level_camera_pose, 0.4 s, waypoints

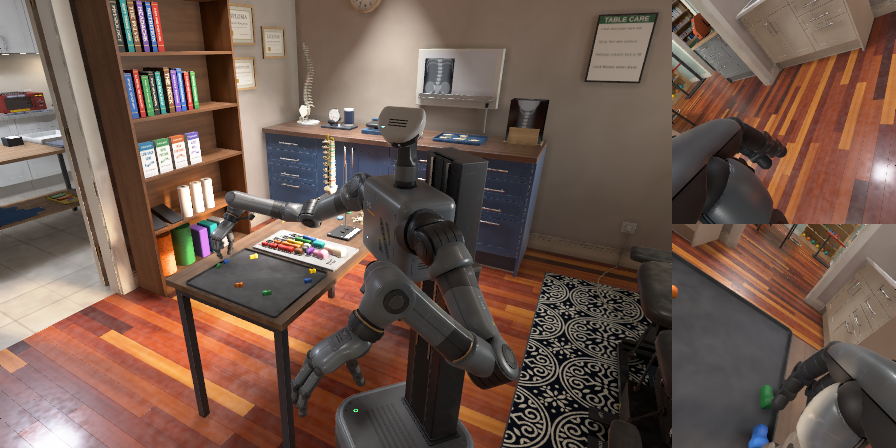R -474 785 1530, -1 100 -4, -65 -4 -76, 17, tips 17 23 123, 26 69 125, 6 44 75, -13 40 67. L -16 574 575, 0 100 0, 95 0 32, 96, tips 17 13 122, 29 -106 123, 6 -107 125, -18 -107 121. Base. Camera 833, 0 39 92, 100 1 0
R382696632499600496435496424017t500500500i500500500m500500500r500500500 L496643394500600500595500532096t500500500i500500500m500500500r500500500 B500500500

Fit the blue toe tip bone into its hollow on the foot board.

R382702632498600496435496424017m500501500r500500499
